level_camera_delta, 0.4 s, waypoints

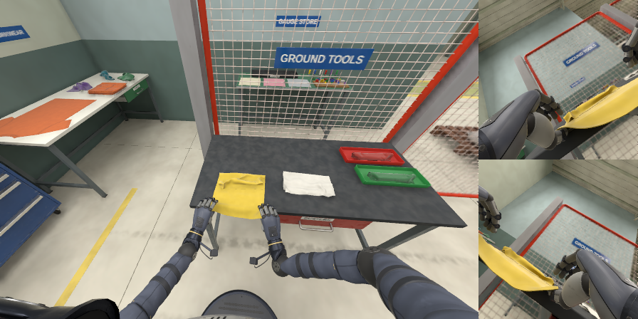R 102 700 358, -17 44 88, -9 -90 43, 26, tips 15 26 124, 21 67 125, 4 67 125, -13 68 122, -27 70 109. L -118 700 387, 28 47 83, -15 88 -45, 25, tips 15 -27 124, 21 -67 126, 4 -67 125, -12 -68 122, -27 -70 109. Base. Head 5 45. Camera 1578, 0 71 71, 100 0 0

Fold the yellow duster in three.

R500500500500500500492t500505500i500496500m500495500r500495500l500495500 L500501500500500500492t500496500i500506500m500505500r500505500l500505500
